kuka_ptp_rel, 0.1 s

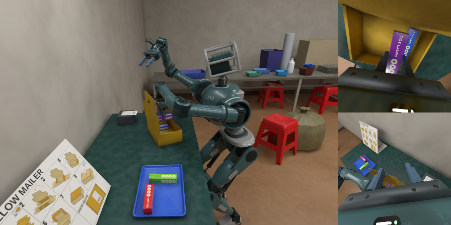R joints 120 46 -60 89 -81 87 17, 480 -171 463, 66 49 -57, 60 -80 1, 58. L joints 102 2 -84 86 -78 97 -86, 398 -75 127, 0 0 -100, 16 -99 0, 32. Torso joints 252. Base. Camera 611 1110 672, -20 -90 -39, -97 23 -4

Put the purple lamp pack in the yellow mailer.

L: PTP_REL {A1 -0.05, A2 -0.19, A3 -0.07, A4 -0.60, A5 -0.11, A6 0.01, A7 -0.43}
L: GRIP(29.8)
